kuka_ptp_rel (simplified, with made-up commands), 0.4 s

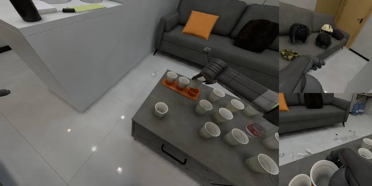R joints 102 58 -76 82 36 -78 125, 738 -480 628, 51 5 -86, 9 -100 0, 59, tips 15 10 125, 21 84 125, 4 84 126, -12 80 122, -28 80 109. L joints 7 145 35 144 -101 99 28, 500 321 825, 80 22 -56, 27 -96 0, 96, tips 15 12 123, 21 -106 124, 4 -106 125, -13 -107 122, -28 -104 102. Torso joints 21. Base. Camera 328 -15 1031, 61 -15 -78, -14 -99 8

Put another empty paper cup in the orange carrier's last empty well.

R: PTP_REL {A1 -3.34, A2 -0.86, A3 0.14, A4 -7.58, A5 -1.22, A6 6.56, A7 -0.73}
R: GRIP(44.0)
R: SET_index({index_x 0.0, index_y -0.9, index_z 0.0})
R: SET_middle({middle_x 0.0, middle_y -1.5, middle_z 0.0})
R: SET_ring({ring_x 0.0, ring_y -1.3, ring_z 0.0})
